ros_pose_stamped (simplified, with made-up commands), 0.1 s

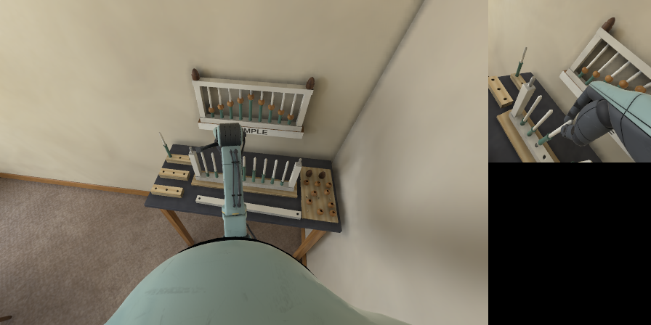R 664 -11 1043, 6 0 -100, 100 5 6, 0, tips 20 42 149, 22 66 150, 8 54 76, -13 52 68. Base. Head -9 53. Camera 104 -12 1687, 60 -10 -79, -16 -99 0
pose: {position: {x: 0.6635, y: -0.0113, z: 1.0430}, orientation: {x: 0.689, y: 0.724, z: 0.023, w: 0.021}}
gripper: {position: 0.0000}
thumb: {thumb_x: 0.0196, thumb_y: 0.0420, thumb_z: 0.1487}
index: {index_x: 0.0219, index_y: 0.0656, index_z: 0.1503}
middle: {middle_x: 0.0078, middle_y: 0.0539, middle_z: 0.0762}
ring: {ring_x: -0.0134, ring_y: 0.0519, ring_z: 0.0677}
base: {forward: 0.0000, left: 0.0000, turn_left: 0.000}
head: {pan: -0.160, tilt: 0.918}

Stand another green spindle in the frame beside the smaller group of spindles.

pose: {position: {x: 0.6624, y: -0.0122, z: 1.0389}, orientation: {x: 0.689, y: 0.724, z: 0.023, w: 0.021}}
gripper: {position: 0.0002}
thumb: {thumb_x: 0.0214, thumb_y: 0.0526, thumb_z: 0.1456}
index: {index_x: 0.0240, index_y: 0.0551, index_z: 0.1474}
middle: {middle_x: 0.0078, middle_y: 0.0533, middle_z: 0.0764}
ring: {ring_x: -0.0134, ring_y: 0.0520, ring_z: 0.0677}
base: {forward: -0.0001, left: 0.0000, turn_left: 0.000}
head: {pan: -0.159, tilt: 0.918}
